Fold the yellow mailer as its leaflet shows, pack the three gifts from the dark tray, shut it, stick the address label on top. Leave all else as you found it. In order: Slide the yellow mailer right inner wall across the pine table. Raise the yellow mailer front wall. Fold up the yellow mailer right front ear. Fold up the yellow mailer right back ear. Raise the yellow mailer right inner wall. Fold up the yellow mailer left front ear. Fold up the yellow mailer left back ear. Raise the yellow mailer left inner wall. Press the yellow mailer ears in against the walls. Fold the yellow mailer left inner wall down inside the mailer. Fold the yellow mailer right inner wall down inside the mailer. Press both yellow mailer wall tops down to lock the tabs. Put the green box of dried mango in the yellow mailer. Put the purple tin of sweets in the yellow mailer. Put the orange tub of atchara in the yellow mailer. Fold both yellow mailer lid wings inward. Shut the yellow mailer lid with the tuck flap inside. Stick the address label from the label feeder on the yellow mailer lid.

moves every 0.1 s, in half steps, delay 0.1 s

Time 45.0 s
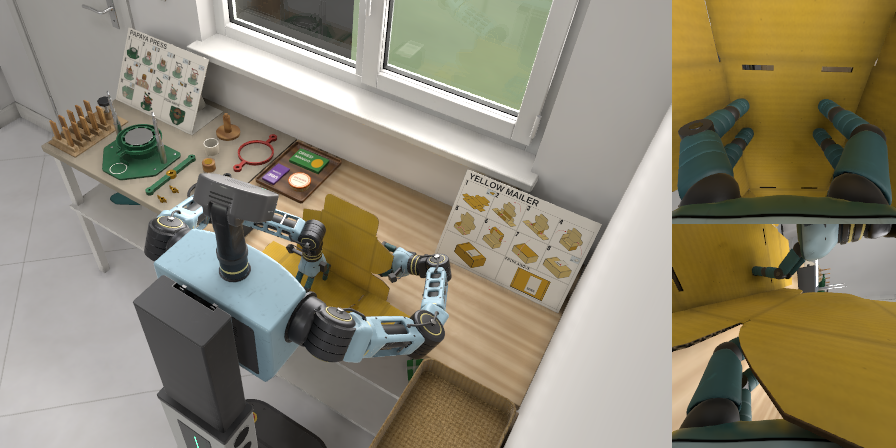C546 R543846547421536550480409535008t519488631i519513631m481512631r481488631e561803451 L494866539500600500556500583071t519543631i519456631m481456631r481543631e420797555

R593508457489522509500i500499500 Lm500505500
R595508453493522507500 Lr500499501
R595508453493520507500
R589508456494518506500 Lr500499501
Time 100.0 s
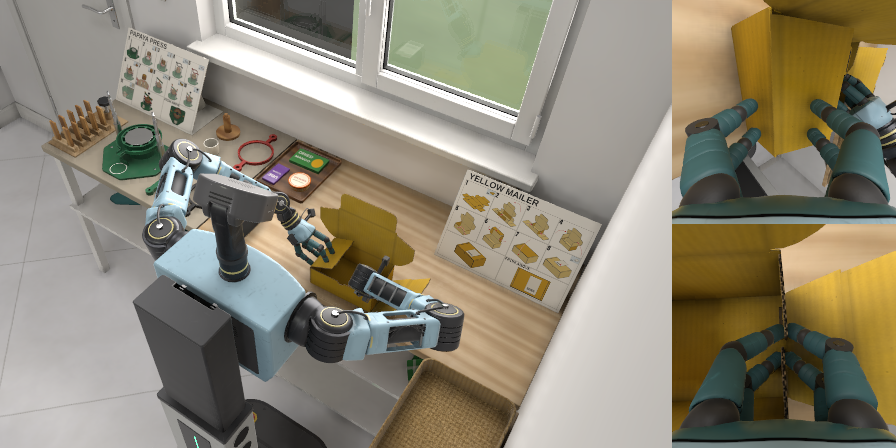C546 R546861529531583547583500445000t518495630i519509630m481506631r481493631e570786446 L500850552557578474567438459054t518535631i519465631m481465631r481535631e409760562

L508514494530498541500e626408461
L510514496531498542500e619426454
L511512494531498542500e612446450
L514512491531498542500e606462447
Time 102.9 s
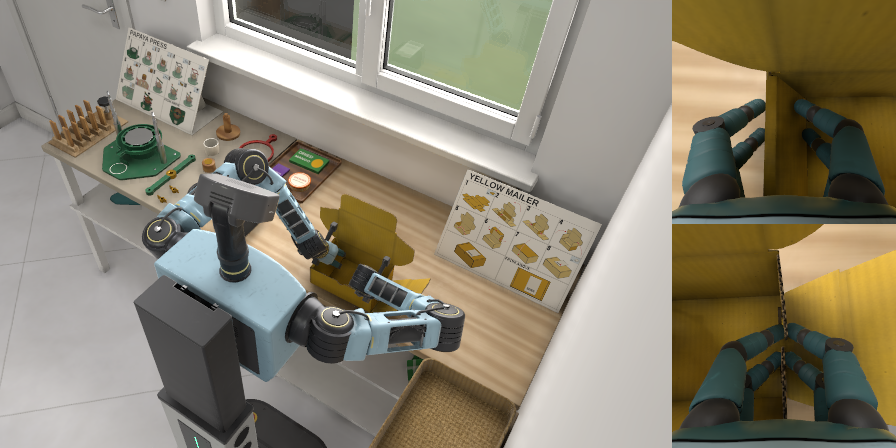C546 R547861529531583547583500445000t517495630i519509630m481506631r481493631e570785446 L508860564528579554585506448025t518517630i519475630m481475630r481527630e449755547

L487500507493500484500t500494499i500506499m500506499r500491499e459514533
L489498506491500486500t500493498i500506499m500506499r500491499e456514533
L490498504491500486500t500491498i500507499m500507499r500491499e455514531
L492498506491500486500t500490497i500508498m500508498r500491498e458518528
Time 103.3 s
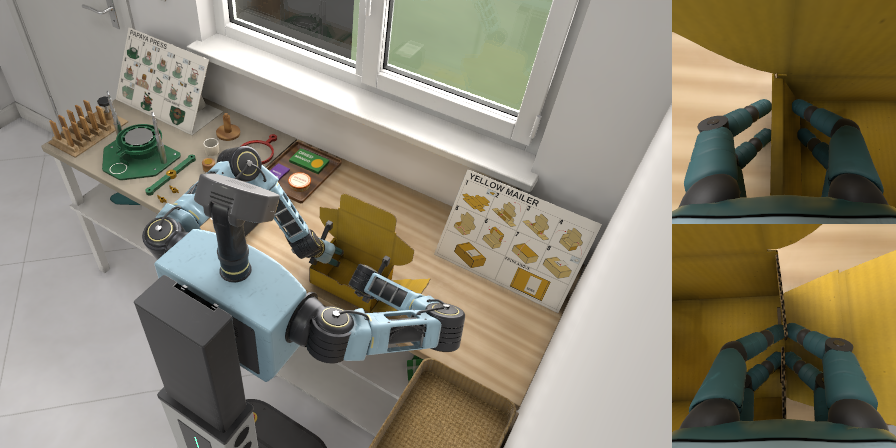C546 R546861529531583547583501445000t517495630i519508630m481506631r481493631e570785446 L507860565535579551585496448016t518514630i519482629m481481629r481521630e443757552

L492500506491500486500t500489497i500508498m500508498r500491497e455524528
L492498506489498483500t500488496i500509498m500510498r500489497e442528533
L492500506489498480500t500487495i500509497m500511497r500489496e436534533
Re500496503 L496500504496498493500t500486494i500510497m500512496r500488496e458532520
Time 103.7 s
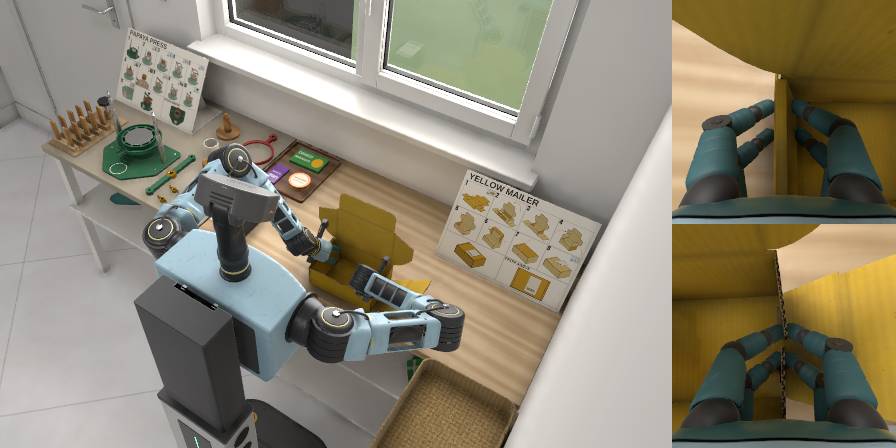C546 R546861530531583547584501445000t517495630i519508630m481506631r481493631e570785446 L507860565540578547584488448013t518514631i519484629m481482629r481519630e437760555

L499502501506498508500t501484493i500510496m500514495r500488496e490530507
L501504501514498523500t501483493i500510496m500515494r500487496e521522493
L501506499516498527500t501483492i500512495m500516493r500486495e527524490
L501506499513500521500t500483492i500514494m500517493r500485494
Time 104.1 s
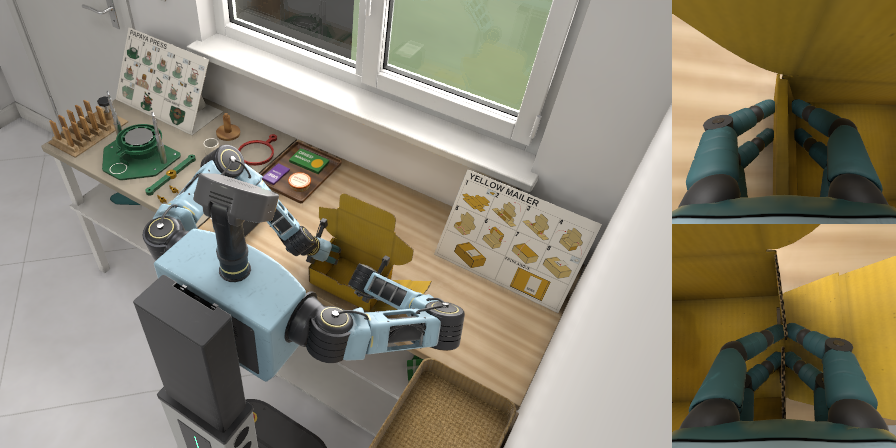C546 R546861530531583547583500445000t517495630i519508630m481506631r481493631e570785447 L507860565538578549585492448013t519513631i519484629m481483629r481518630e435765557

Li500518492m500519492r500484494
L497504503503500506500t500484492i500520491m500520491r500483493
Lt500484492i500522490m500522490r500482493
Lt500483492i500523489m500523489r500480492
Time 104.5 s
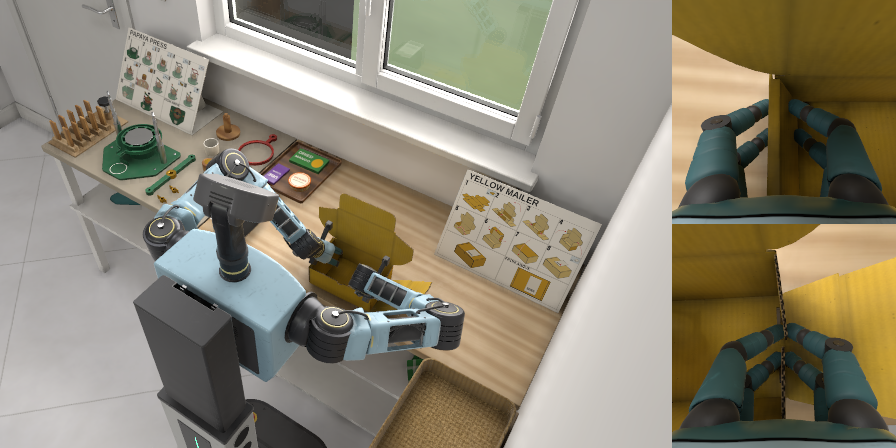C546 R546861530531583547583500445000t517495630i519508630m481506631r481493631e570785447 L507860565533579552585499448012t519511630i519482630m481483629r481518629e436766556

Li500524488m500524489
L496504501499500499500t500482491i500526487m500525488r500478491e489512506
L494502503494500492500t500481491m500526487e469522514
Rt501512494m501482491r501517492 L493502504490500484500t500480490i500527486m500527486r500476490
L492500506489500480500t500480489i500528485m500528485r500476489
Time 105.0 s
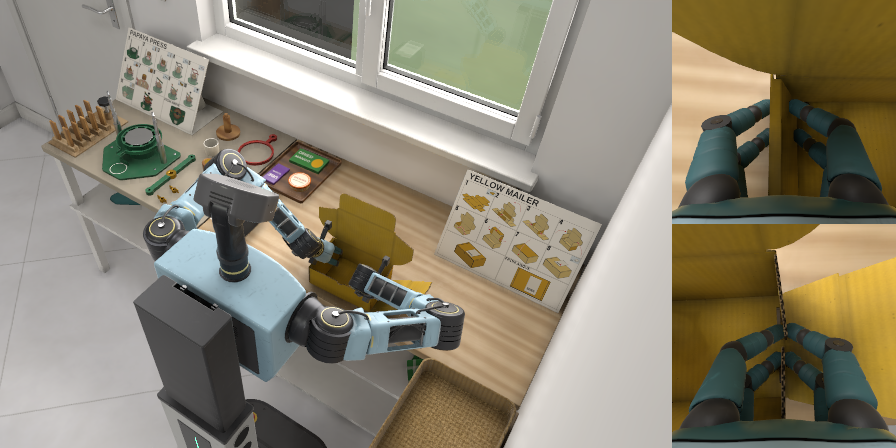C546 R546861530531583547583500445000t518495630i519508630m481506631r481493631e570785446 L507860565536579550585494448011t519511630i519484629m481483629r481517629e432768558

L492498506487500479500t500478488i500528485m500529484r500476489
L493498504486500477500
L496496501487500482500t500479488m500526485r500489495
Lt500480489i500521488r500490495
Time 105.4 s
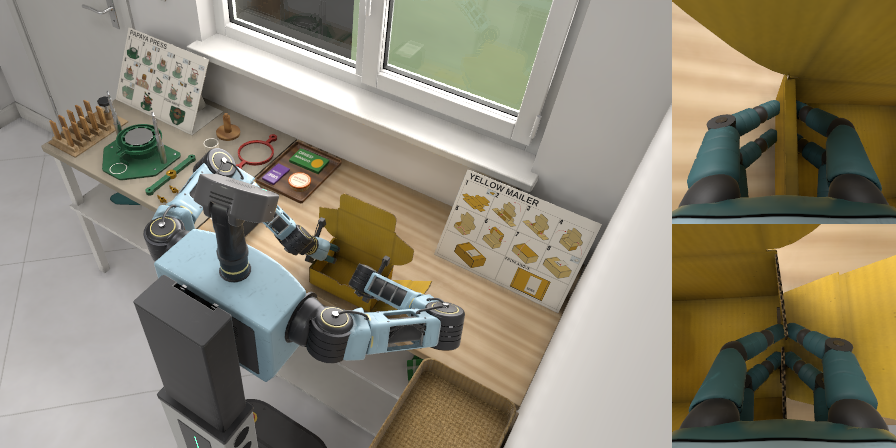C546 R546861529531583547583500445000t518495630i519508631m481506631r481493631e570785446 L506860565545577544583481448003t518510629i519490627m481487628r481507626e425770560

L499498499497498497500
L501500499504496507500
L503500497509496514500
L504502496513498518500t500477487i500519489
